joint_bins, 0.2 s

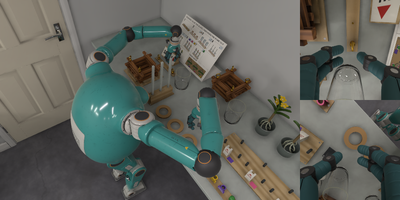R joints 95 102 -68 134 112 -89 -80, 305 -313 206, -1 -1 -100, -70 71 0, 25, tips 0 -22 146, 12 21 147, -12 20 146. L joints 82 53 -56 79 -96 99 39, 549 229 117, -1 0 -100, 100 -5 -2, 23, tips 0 21 145, 12 -19 146, -12 -19 146. Torso joints 475. Base. Camera -232 -705 1178, 34 53 -78, 85 -53 1

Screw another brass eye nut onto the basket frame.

128 128 128 128 128 128 128 51 128 128 128 128 128 128 128 128 128 121 123 124 123 121 118 133 46 128 128 128 128 128 128 128 128 128 128 128 128 128
